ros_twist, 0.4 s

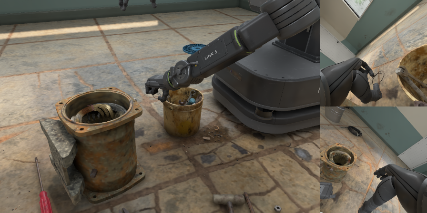R 567 -34 460, 0 0 -100, 100 0 0, 81, tips 13 -10 103, 18 89 104, 3 90 105, -11 90 102, -24 88 86. L 544 42 173, 14 -27 -95, -50 81 -31, 12, tips 14 -22 91, 15 -54 92, 5 -38 53, -8 -37 47, -19 -35 43. Camera 784 814 613, -27 -82 -51, -95 32 -1

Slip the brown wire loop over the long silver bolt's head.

right_twist: {linear: {x: 0.000, y: 0.000, z: 0.000}, angular: {x: 0.00, y: 0.00, z: 0.00}}
right_gripper: {position: 0.081}
right_thumb: {thumb_x: 0.000, thumb_y: 0.000, thumb_z: 0.000}
right_index: {index_x: 0.000, index_y: 0.000, index_z: 0.000}
right_middle: {middle_x: 0.000, middle_y: 0.000, middle_z: 0.000}
right_ring: {ring_x: 0.000, ring_y: 0.000, ring_z: 0.000}
right_little: {little_x: 0.000, little_y: 0.000, little_z: 0.000}
left_twist: {linear: {x: -0.032, y: -0.038, z: -0.014}, angular: {x: -0.06, y: -0.03, z: -0.29}}
left_gripper: {position: 0.000}
left_thumb: {thumb_x: -0.002, thumb_y: 0.008, thumb_z: 0.001}
left_index: {index_x: 0.000, index_y: -0.005, index_z: 0.002}
left_middle: {middle_x: 0.000, middle_y: 0.003, middle_z: 0.004}
left_ring: {ring_x: 0.000, ring_y: 0.002, ring_z: 0.003}
left_little: {little_x: 0.002, little_y: 0.002, little_z: 0.002}
